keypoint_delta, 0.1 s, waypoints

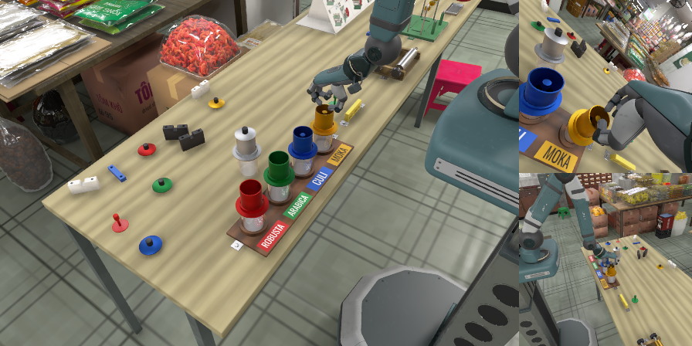R 144 633 853, -2 100 2, -76 -3 65, 10, tips 18 29 107, 18 64 108, 6 44 73. Base. Camera 775, -3 71 70, 100 5 0

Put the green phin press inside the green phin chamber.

R500499500504500497496500502t500497500i499502500m500500500 B500500500
